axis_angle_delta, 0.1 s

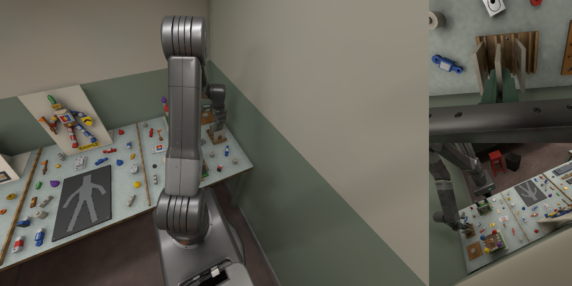R 493 -303 107, 0 0 -100, 100 0 0, 5. Base. Camera -98 -32 744, 58 -25 -77, -39 -92 0

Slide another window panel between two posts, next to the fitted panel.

position: -0.2 0.4 4.4; rotation: 0.04 0.03 1.00 1.3; gripper: 0.0
base: 0.0 0.0 0.0
